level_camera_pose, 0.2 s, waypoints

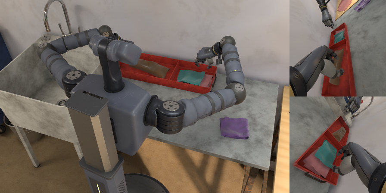R 260 1019 1314, 4 97 26, -94 -5 34, 25, tips 15 19 124, 15 75 125, 6 43 74, -10 40 66, -22 40 59. L -134 989 1358, 9 99 8, -100 9 2, 24, tips 15 -20 124, 15 -74 125, 6 -43 74, -10 -40 66, -21 -39 59. Base. Camera 1141, -4 68 73, 100 6 0
R565755578504597526406495534025t500500500i500500500m500500500r500500500l500500500 L466747589509599508400509502024t500500500i500500500m500500500r500500500l500500500 B500500500

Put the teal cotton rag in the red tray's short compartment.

R561756583506596528407496535024i500499500r500500499l500500499 L467747589509599508400509502024m500499500l501500500
